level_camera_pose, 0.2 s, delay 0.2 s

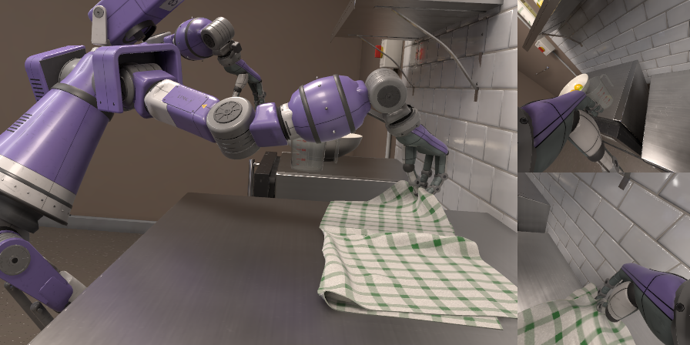R 328 191 1154, 4 100 2, 92 -4 39, 0, tips 17 44 122, 26 54 125, 3 51 124, -13 48 122. L -28 71 1691, 0 100 0, -75 0 -66, 96, tips 15 12 123, 21 -106 124, 4 -106 125, -13 -107 122. Camera 1144, 1 15 99, 100 -6 0
R582548538504600502592496539000t500500500i500500500m500500500r500500500 L493518673500600500425500434096t500500500i500500500m500500500r500500500

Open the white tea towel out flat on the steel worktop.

R581545537503600502592496539000t503525486i493481491m501493496
